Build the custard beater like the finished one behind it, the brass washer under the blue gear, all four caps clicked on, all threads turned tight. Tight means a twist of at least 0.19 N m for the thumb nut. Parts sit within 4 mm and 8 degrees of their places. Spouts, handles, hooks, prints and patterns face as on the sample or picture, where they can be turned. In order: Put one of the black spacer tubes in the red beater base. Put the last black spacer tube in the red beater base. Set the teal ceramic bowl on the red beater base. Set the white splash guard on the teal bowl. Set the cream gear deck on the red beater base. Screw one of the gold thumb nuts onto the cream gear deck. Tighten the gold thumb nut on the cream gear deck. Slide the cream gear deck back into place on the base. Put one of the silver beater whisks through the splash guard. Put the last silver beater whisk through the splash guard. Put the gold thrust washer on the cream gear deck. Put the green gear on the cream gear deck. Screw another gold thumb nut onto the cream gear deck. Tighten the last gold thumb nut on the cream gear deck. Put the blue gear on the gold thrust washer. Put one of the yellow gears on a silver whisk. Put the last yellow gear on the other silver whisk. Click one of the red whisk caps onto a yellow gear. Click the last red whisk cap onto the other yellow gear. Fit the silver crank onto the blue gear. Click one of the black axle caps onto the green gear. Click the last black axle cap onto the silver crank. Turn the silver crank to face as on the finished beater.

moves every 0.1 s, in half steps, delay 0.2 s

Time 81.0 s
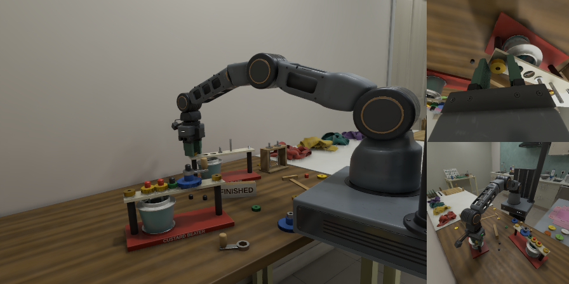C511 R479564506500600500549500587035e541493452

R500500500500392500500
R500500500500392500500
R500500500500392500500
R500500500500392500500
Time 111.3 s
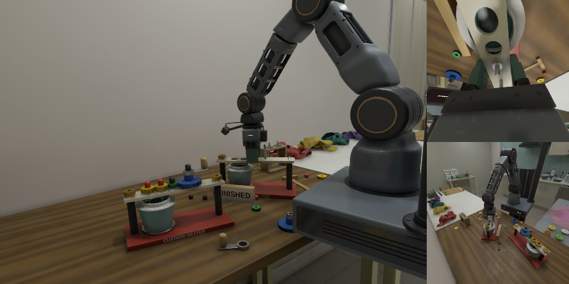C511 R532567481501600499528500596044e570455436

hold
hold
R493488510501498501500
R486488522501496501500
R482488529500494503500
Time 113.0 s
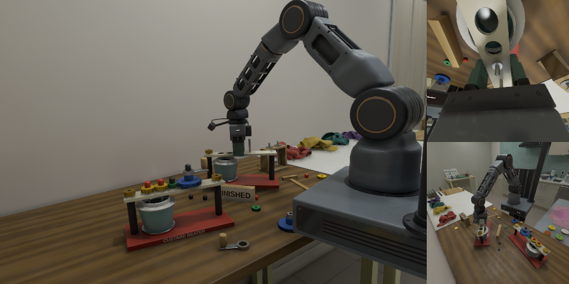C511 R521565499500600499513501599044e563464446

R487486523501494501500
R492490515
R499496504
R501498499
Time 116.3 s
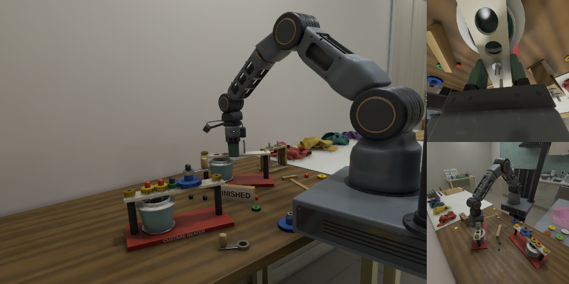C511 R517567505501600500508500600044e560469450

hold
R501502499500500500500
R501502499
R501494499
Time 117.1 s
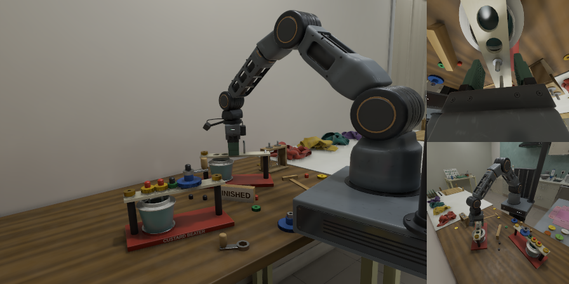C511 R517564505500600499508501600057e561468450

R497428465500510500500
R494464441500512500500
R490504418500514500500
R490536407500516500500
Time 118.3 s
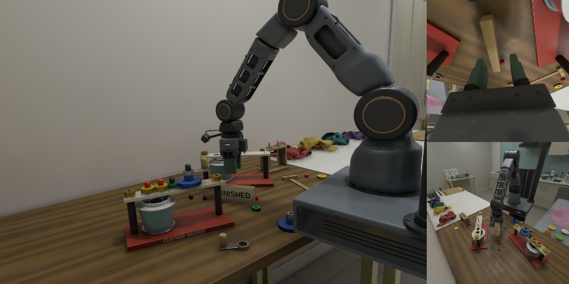C511 R514573467500600500536500593044e559458433

R500518497
hold
hold
hold
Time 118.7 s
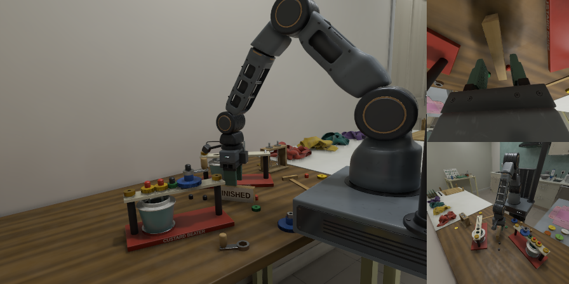C511 R514580465500600500539500592044e555462434

hold
R499520501
R499538501
R499544501
R499536501
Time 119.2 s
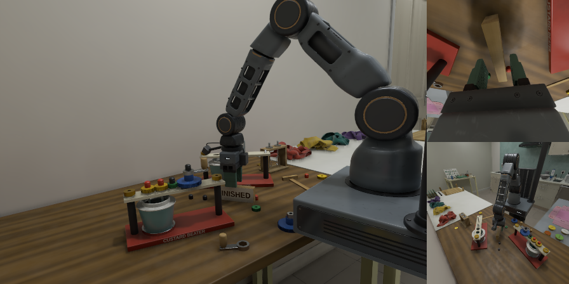C511 R514582465500600500539500592044e554463435

R501522501
hold
R500500500
R501498499500500500473
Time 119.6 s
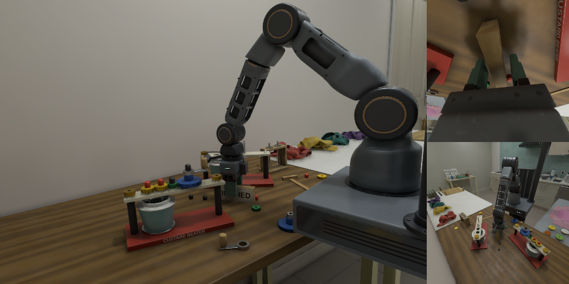C511 R513589465500600500539500592044e551467438

hold
R500500500
hold
hold
hold
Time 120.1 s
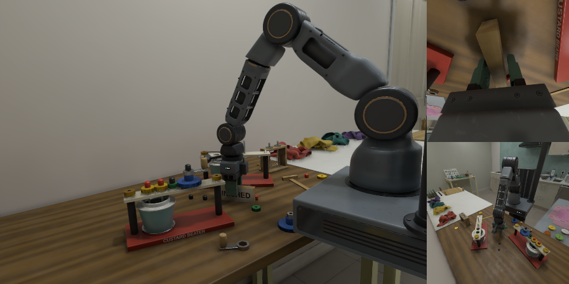C511 R514589465500600500539500592032e551467438

hold
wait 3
R500490497
R500478497
R500470497
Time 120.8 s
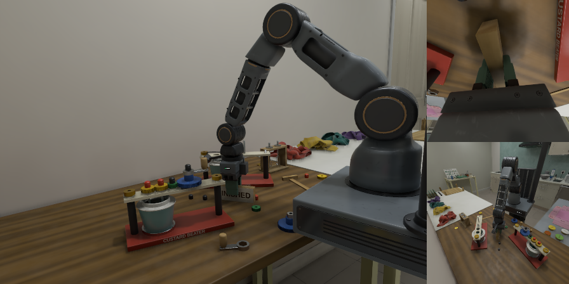C511 R514589465500600500539500592022e551467438

R500470500
R500480500
R500492500
hold
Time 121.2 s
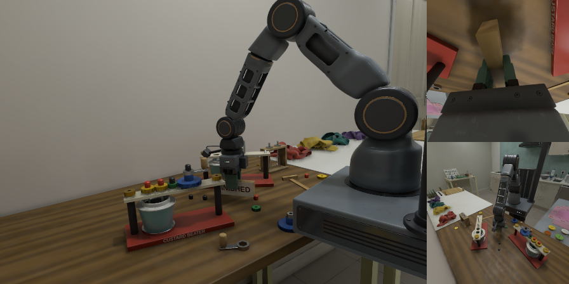C511 R513583465500600500539500592022e553464436

hold
R502500510500488500500
R502500518500474500500
R504498522500466500500
R504498522500466500500
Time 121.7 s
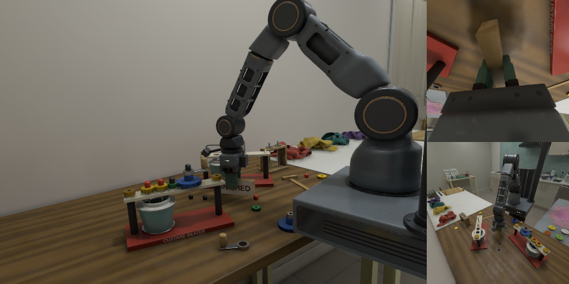C511 R514583465500600500536500593022e554464436

R505500524500466500500
R504502522500468500500
R504512517501474499500
R502522510501484499500
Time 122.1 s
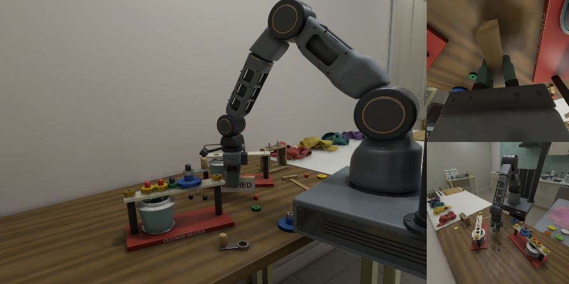C511 R514583470500600500512500599022e554465438

R500526506500492500500
R501526501
R501516499
hold
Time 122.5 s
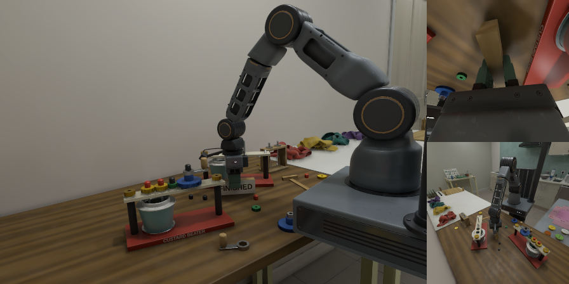C511 R515587473500600500498500600022e553468441

R500500500
hold
R500500500500500500513
hold
hold
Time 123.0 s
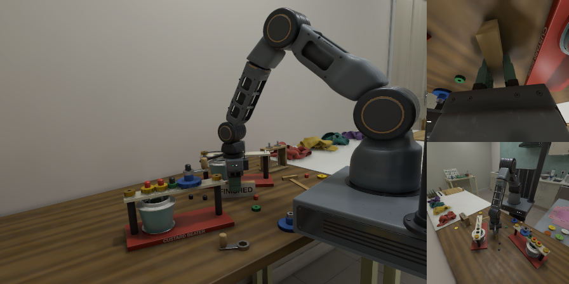C511 R515589473500600500498500600022e552469442

hold
R500496500
R500476500
R501450501
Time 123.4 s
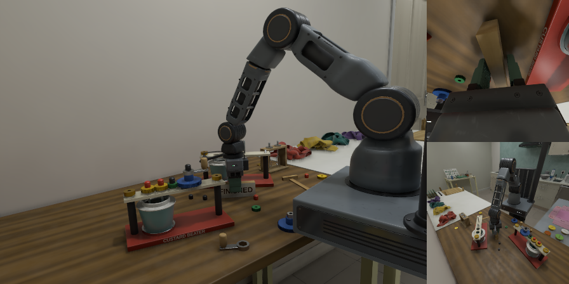C511 R515589473500600500498500600035e552469442

R503422506500498500500
R506404511500496500488
R514396523500496500500
R524400536500496500500
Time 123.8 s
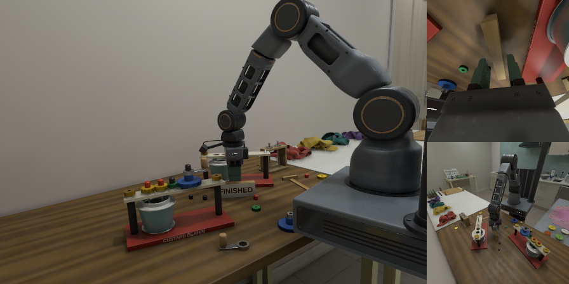C511 R515576473500600500497500600035e556463438

R532410551500496500500
R540422563
R545434573499496499500
R551444581
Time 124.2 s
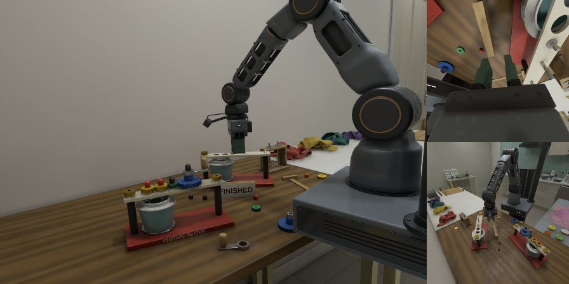C511 R520556482500600500494500600023e567455434

R555456585501496499500
R555466588501494499500
R558478590
R560488592500496500500
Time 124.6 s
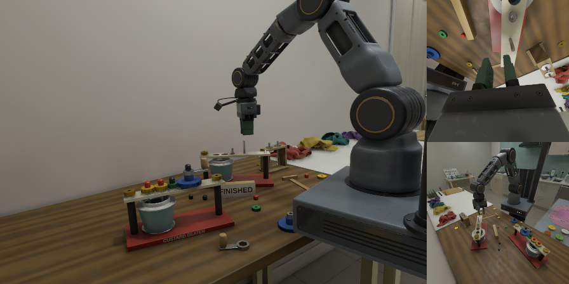C511 R531545499500600500491500600023e573454437

R560498592500496500500
R557508592500496500500
R556522591501496499500
R554536586503496500500
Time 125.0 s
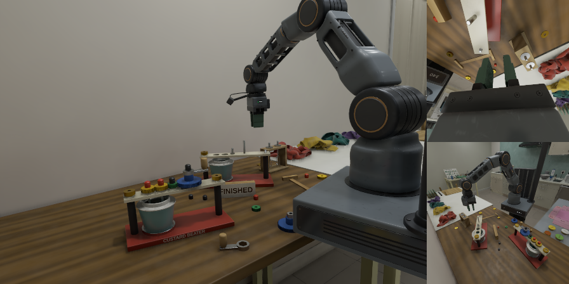C511 R543543519500600499488501599023e576459447

R546552571503496500500
R535564553500496500500
R517560529
R506548511
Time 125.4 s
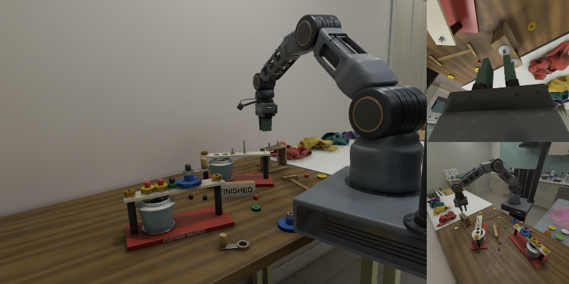C511 R553552535500600499485501599023e578469459

R499526501503500500500
hold
hold
hold
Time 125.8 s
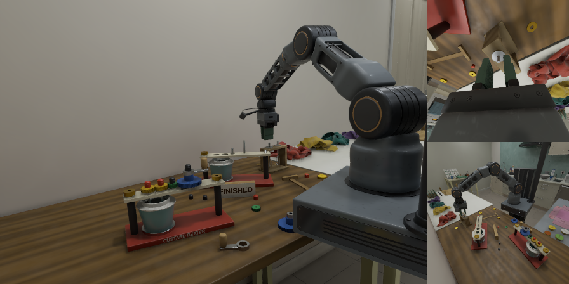C511 R555560538500600499484501599023e578475464

hold
R500500500
R500510500
R500528500
R499538499
R499538499
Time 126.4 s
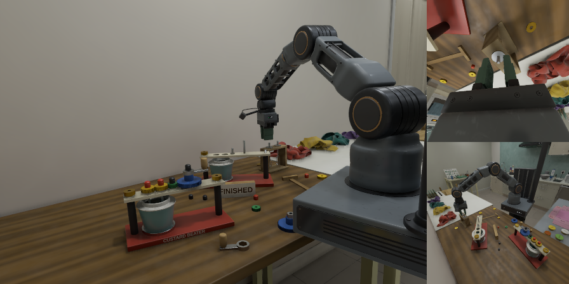C511 R555560538500600500484500599023e578475464

R500526500
R500512500
hold
hold
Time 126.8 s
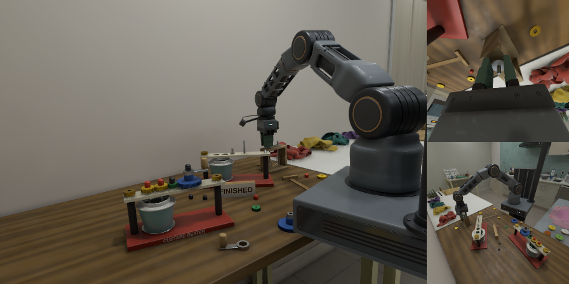C511 R555568538500600500484500599023e577478466

R500500500500500500477
hold
hold
hold
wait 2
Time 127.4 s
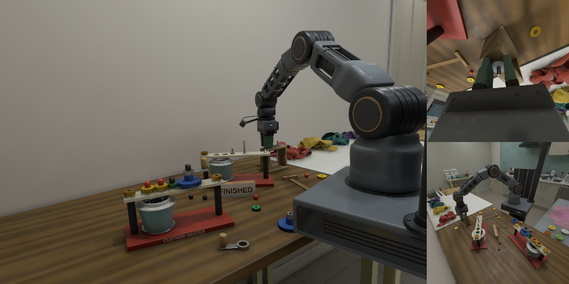C511 R555568538500600500484500599019e577478466

hold
hold
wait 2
R500478500
R500452500
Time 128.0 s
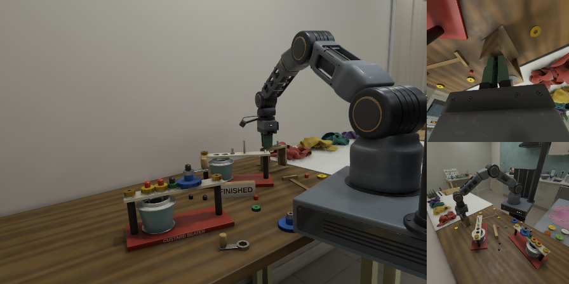C511 R555568538500600500484500599006e577478466

R500424500
R500406500
R500398500
R496398496
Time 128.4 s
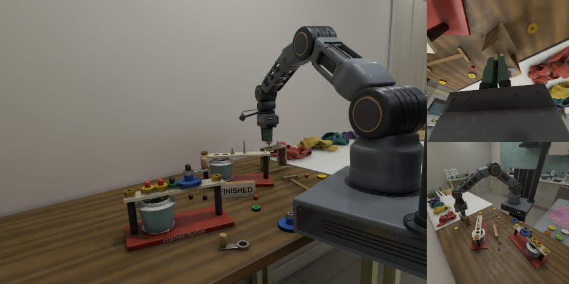C511 R555559538500600500484500599006e578474464

R477408484
R455420473500498500500
R434442459
R422460452
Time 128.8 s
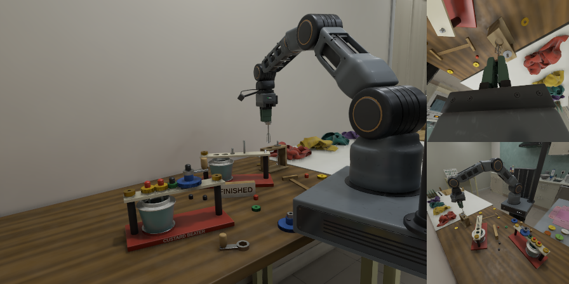C511 R553538537500600500484500599006e579468458

R417478446
R414488443
R412496445
R412502445499498501500
